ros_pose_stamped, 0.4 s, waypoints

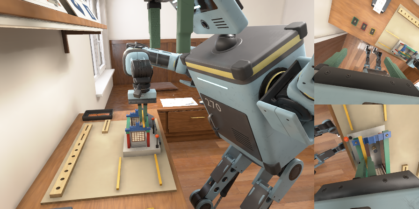R 367 -177 139, 0 1 -100, 97 -26 0, 7. L 438 229 459, 0 0 -100, 0 -100 0, 110. Base. Camera 592 573 478, -34 -88 -34, -93 37 -2
right_pose: {position: {x: 0.3669, y: -0.1772, z: 0.1387}, orientation: {x: -0.793, y: -0.609, z: -0.003, w: 0.001}}
right_gripper: {position: 0.0067}
left_pose: {position: {x: 0.4381, y: 0.2290, z: 0.4594}, orientation: {x: 1.000, y: 0.000, z: 0.001, w: 0.001}}
left_gripper: {position: 0.1100}
base: {forward: 0.0000, left: 0.0000, turn_left: 0.000}

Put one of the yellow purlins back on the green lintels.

right_pose: {position: {x: 0.3666, y: -0.1781, z: 0.1380}, orientation: {x: -0.793, y: -0.609, z: -0.001, w: 0.000}}
right_gripper: {position: 0.0227}
left_pose: {position: {x: 0.4381, y: 0.2290, z: 0.4595}, orientation: {x: 1.000, y: 0.000, z: 0.001, w: 0.001}}
base: {forward: -0.0001, left: -0.0001, turn_left: 0.000}
